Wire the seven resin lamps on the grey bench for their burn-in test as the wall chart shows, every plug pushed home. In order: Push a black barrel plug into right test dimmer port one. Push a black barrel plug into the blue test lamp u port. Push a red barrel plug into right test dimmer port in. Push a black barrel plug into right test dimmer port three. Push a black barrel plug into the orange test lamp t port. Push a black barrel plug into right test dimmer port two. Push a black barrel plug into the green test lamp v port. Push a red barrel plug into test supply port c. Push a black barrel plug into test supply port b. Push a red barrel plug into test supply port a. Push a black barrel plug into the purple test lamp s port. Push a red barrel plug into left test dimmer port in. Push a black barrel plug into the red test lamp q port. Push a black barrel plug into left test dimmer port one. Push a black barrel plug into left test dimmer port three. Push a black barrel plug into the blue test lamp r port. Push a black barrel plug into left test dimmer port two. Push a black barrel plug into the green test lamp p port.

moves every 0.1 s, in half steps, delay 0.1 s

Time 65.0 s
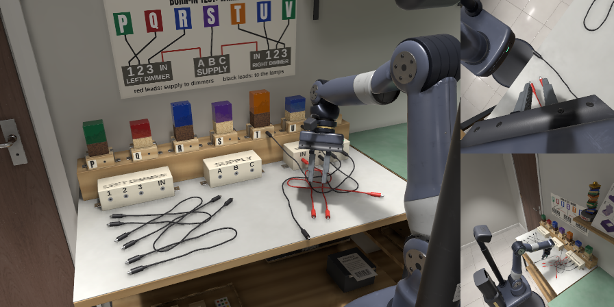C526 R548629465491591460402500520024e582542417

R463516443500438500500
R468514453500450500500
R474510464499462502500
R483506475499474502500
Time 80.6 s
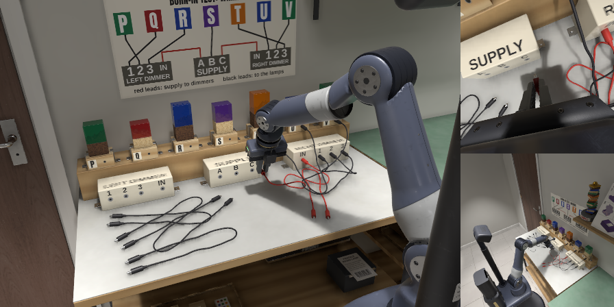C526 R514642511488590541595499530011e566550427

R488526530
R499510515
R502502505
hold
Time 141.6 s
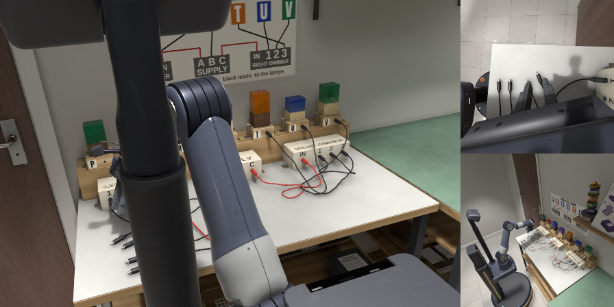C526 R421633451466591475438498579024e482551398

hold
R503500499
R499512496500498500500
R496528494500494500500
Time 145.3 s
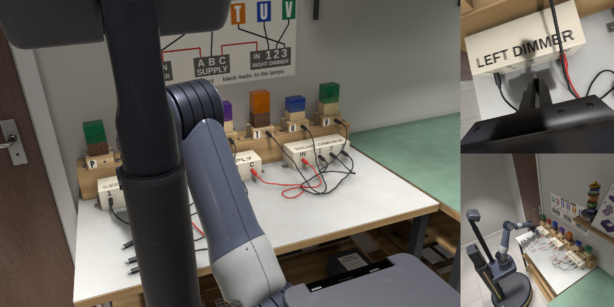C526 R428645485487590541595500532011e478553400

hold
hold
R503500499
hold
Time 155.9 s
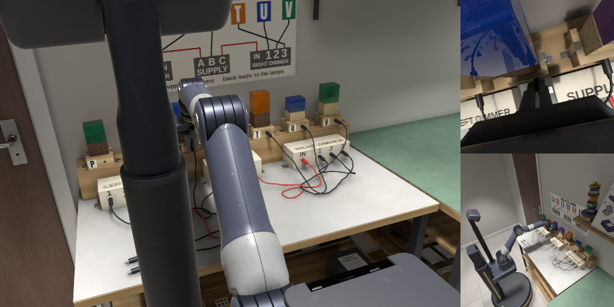C526 R462625527487590541595499532011e491565421

R501496498500500500513
hold
hold
hold
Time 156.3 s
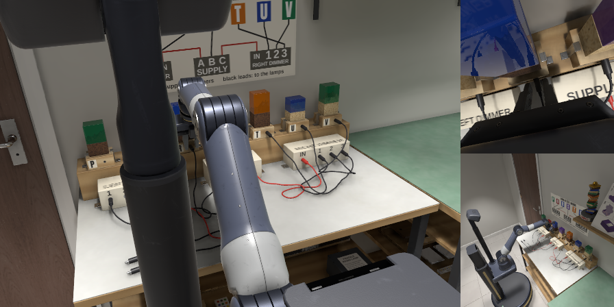C526 R462624527487590541595499532024e491565421

R503496497
R504480487500498500500
R504464470500494500500
R496466442502480501500
R488482418500464500500
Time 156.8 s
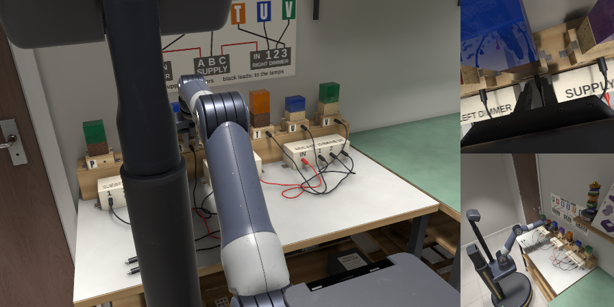C526 R462620522485590541594499535024e493559415

R480496398500450500500
R474502390500442500500
R471502385498440499500
R470502384498440499500
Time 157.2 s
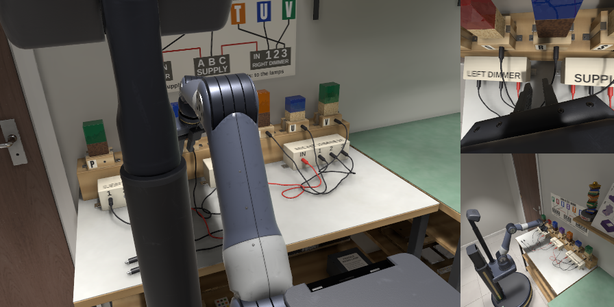C526 R457619500472590533574498568024e496548400

R466502383498438499500
R467500385498438499500
R465504380498436499500
R467508385498438499500
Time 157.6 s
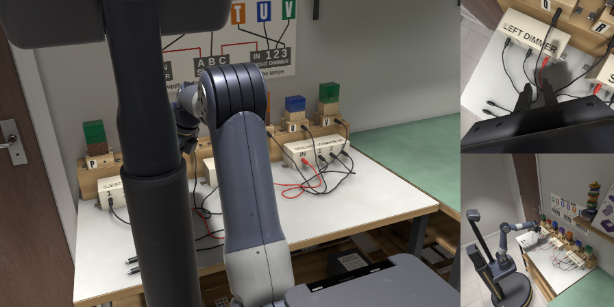C526 R450620475461590517536498593024e498542387

R465514385497438501500
R465522387497438501500
R466532394498440499500
R467536398498444499500
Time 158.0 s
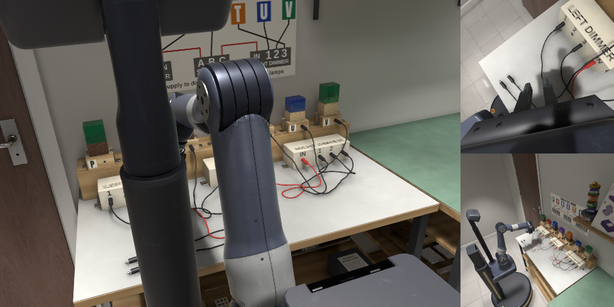C526 R442624451458591498491498600024e498540380

R471538412500452500500
R477534431500462500500
R484526452498474499500
R491516470498484499500
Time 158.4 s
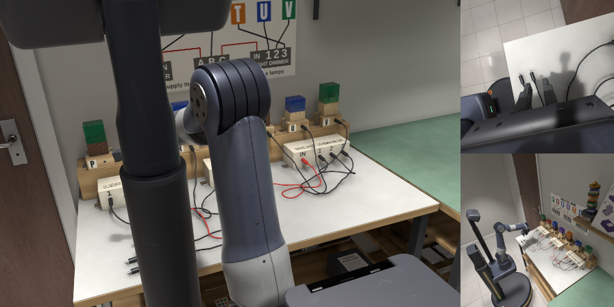C526 R436632433461591484458498591024e496540378

R496506486500492500500
hold
hold
hold
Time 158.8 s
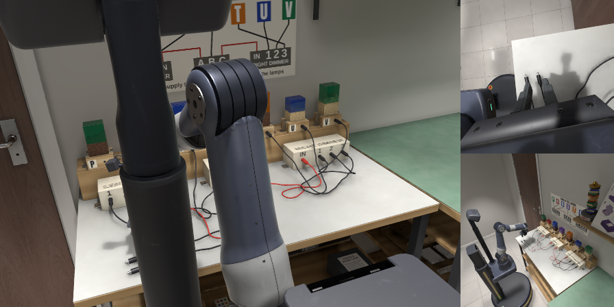C526 R435634431463591482454499589024e495540378

hold
hold
R502500501
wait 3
R498516499
R495536496499502502500
R491552495
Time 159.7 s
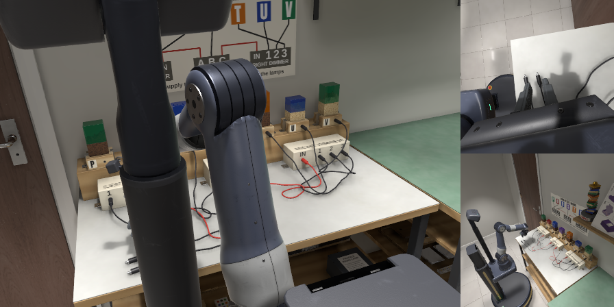C526 R434638430462591482454499589024e494541380

R491560495500502500500
R494560494500504500500
R497552497
R501538498
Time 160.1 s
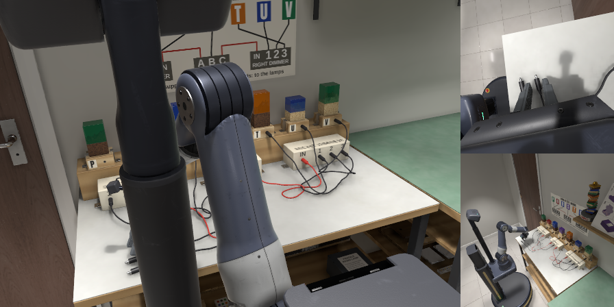C526 R433650430461591482456499590024e490543385

R500526500500500500476
R501512498
hold
hold
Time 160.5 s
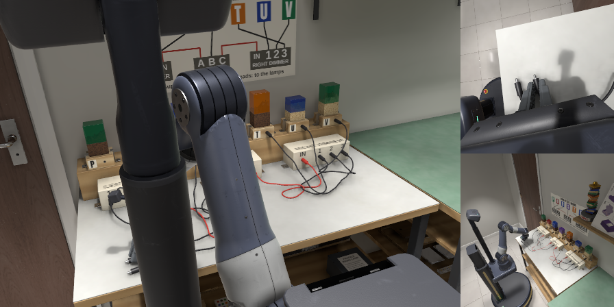C526 R433654430461591482456499590011e489544387

R502496501
R502478501500502500500
R501458504500506500500
R498444518500522500500
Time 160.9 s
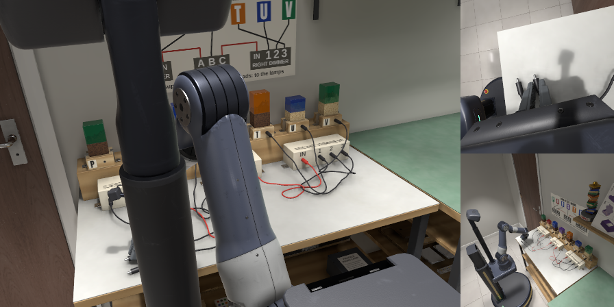C526 R433649430461591483458499591011e490543385

R495440534500538500500
R490448547500552500500
R489458557500560500500
R486472559500564500500
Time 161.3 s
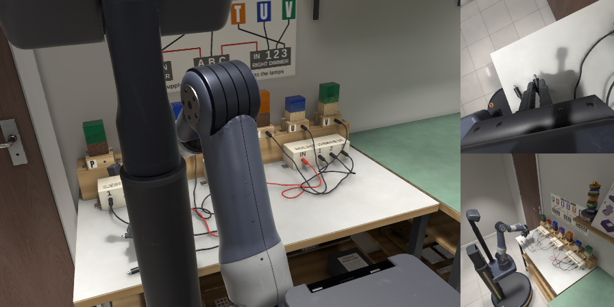C526 R431639439458591497492500600011e493541381

R484484560502566501500
R485494558502564501500
R484496560499564502500
R484498560499564502500
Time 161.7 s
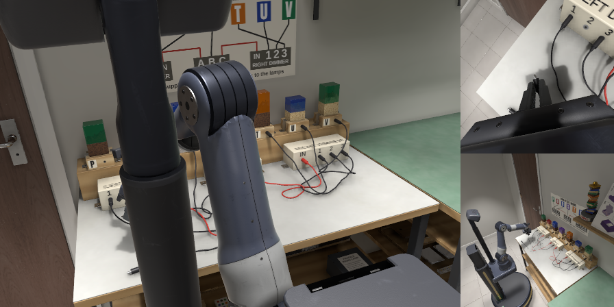C526 R427636453461590517540500591011e491542382

R483500557502562501500
R483504557502564501500
R482506559500564500500
R479512563500564500500
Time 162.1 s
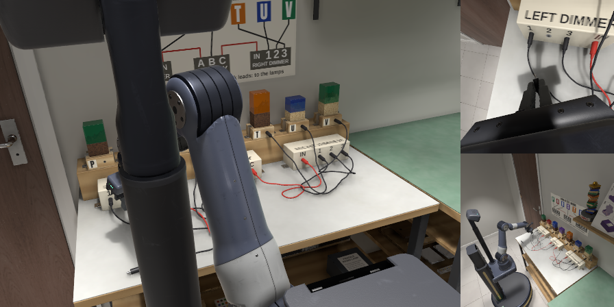C526 R423637466473590533578500563011e484545387

R478520564500560500500
R479528563502546501500
R482532559501528503500
R488526542501512503500
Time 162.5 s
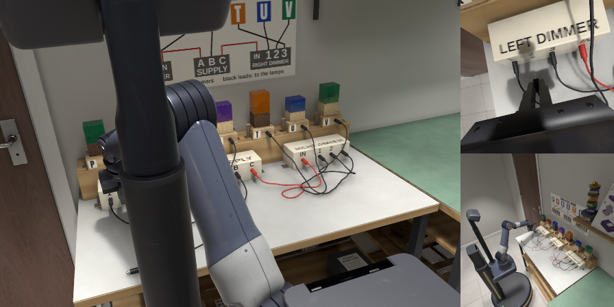C526 R418643479485590540594500534011e475553397

R493518527
R497510514
R501502504500500500500
hold
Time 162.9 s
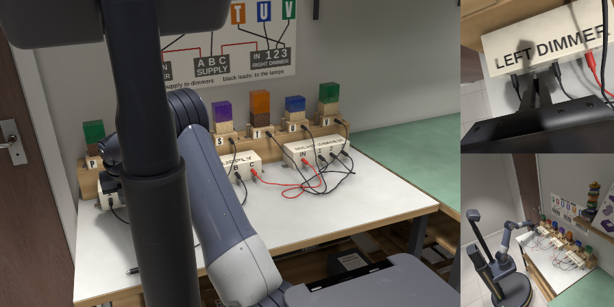C526 R416646483486590541595500532011e472556401

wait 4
R503496497
hold
hold
hold
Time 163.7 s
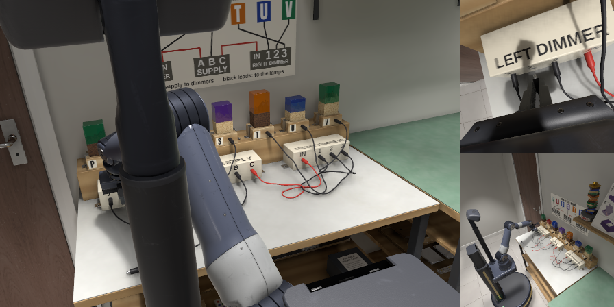C526 R417646483486590541595500532011e473556400

R499500510
R495500520
R494500523
R495498521
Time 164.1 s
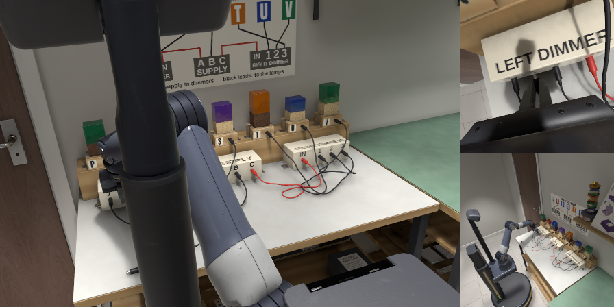C526 R416646486486590540595500532011e471558403

R495496521
R494498523
R495498521
R498498512
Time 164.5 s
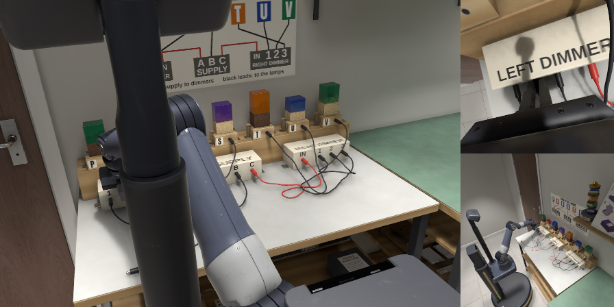C526 R415646488487591539595500532011e470560405

R501498504
R503498497
R504498495
hold
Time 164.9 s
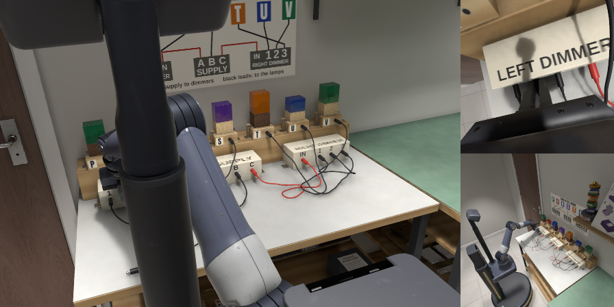C526 R415646488486590541595500532011e471559404

R504496495500502500500
hold
hold
R504496495500500500513
hold
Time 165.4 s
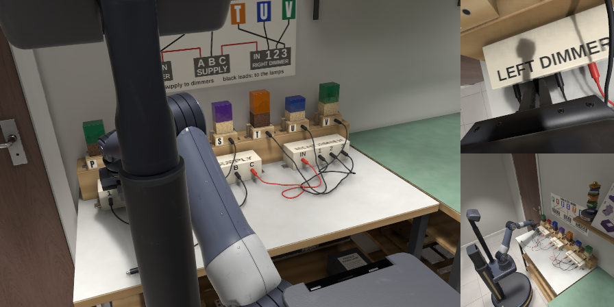C526 R415646488486590541595500532013e471559404

R503496497
hold
R503496499
R505478491
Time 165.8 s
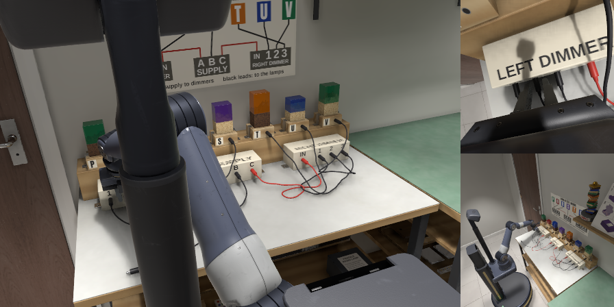C526 R415646488486590541595500532024e471559403

R508458482
R512440464
R519434445500498500500
R527440427500486500500
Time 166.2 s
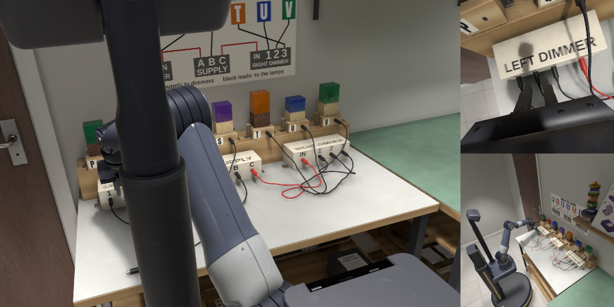C526 R417634481486590541595500532024e476552396

R535454417498472499500
R536476413498452499500
R535496417500436500500
R533506420500430500500
